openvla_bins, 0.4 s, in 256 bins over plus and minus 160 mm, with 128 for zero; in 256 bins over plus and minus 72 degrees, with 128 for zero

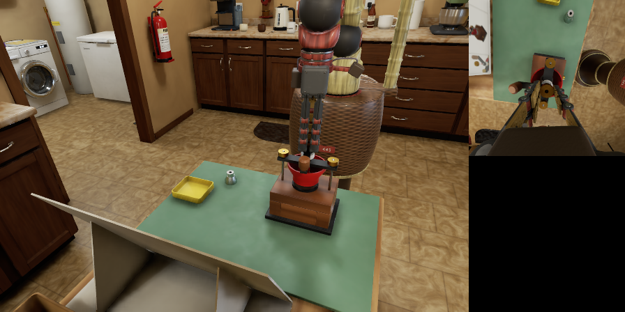R 175 -39 703, 5 86 51, 23 -51 83, 30. Camera 1399, -5 -86 -51

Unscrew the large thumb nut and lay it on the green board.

128 128 128 124 58 87 46
